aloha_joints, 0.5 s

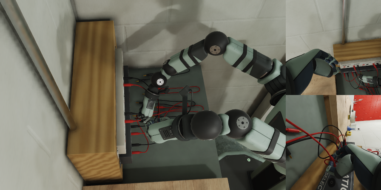R joints 118 24 5 80 -33 -18 -108, 626 -211 139, 57 0 -82, 0 100 0, 2, tips 14 28 90, 15 48 92, 5 38 52, -8 36 46. L joints 154 -1 33 49 30 -62 29, 585 26 587, 4 -61 -79, -92 -33 20, 9, tips 13 -29 105, 18 -50 105, 3 -50 105, -10 -51 102. Torso joints 752. Base. Camera 639 380 1363, -2 -50 -87, -100 6 -1
[2.684, -0.016, 0.583, 0.859, 0.525, -1.089, 0.507, 0.11, 0.013, -0.029, 0.105, 0.018, -0.050, 0.105, 0.003, -0.050, 0.105, -0.010, -0.051, 0.102, 2.061, 0.422, 0.084, 1.395, -0.573, -0.313, -1.885, 0.02, 0.014, 0.028, 0.090, 0.015, 0.048, 0.092, 0.005, 0.038, 0.052, -0.008, 0.036, 0.046, 0.752, 0.000, 0.000, 0.000]

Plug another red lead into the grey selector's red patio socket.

[2.684, -0.016, 0.584, 0.860, 0.525, -1.089, 0.507, 0.11, 0.013, -0.028, 0.105, 0.018, -0.051, 0.106, 0.004, -0.050, 0.105, -0.010, -0.051, 0.102, 2.019, 0.413, 0.108, 1.319, -0.573, -0.343, -1.860, 0.00, 0.015, 0.034, 0.087, 0.017, 0.041, 0.088, 0.005, 0.038, 0.052, -0.008, 0.036, 0.046, 0.752, 0.000, 0.000, 0.000]
